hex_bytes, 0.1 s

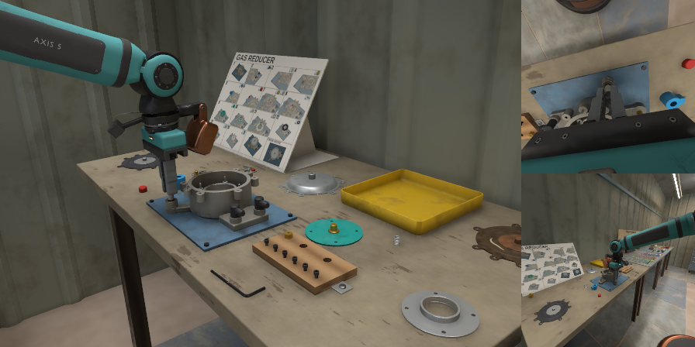R -197 323 843, 1 100 0, -57 0 82, 11. Base. Camera 383, -2 34 94, 100 5 0

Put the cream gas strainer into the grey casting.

7FF80482A800800800EBE800800800
